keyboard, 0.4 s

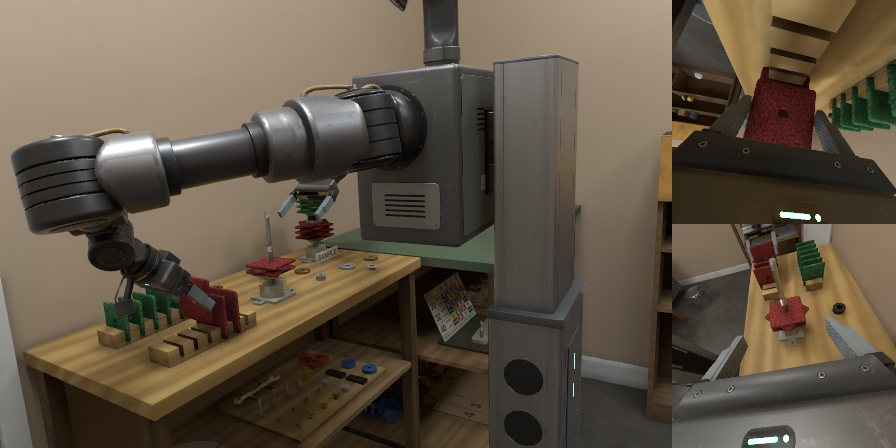R -109 228 1359, -47 50 -73, -84 0 54, 110. L -302 320 970, 40 71 58, -81 -2 58, 87. Base. Camera 418, -1 19 98, 100 6 0

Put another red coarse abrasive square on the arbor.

L> d18 r84 w42 i12 e19 j25 x2
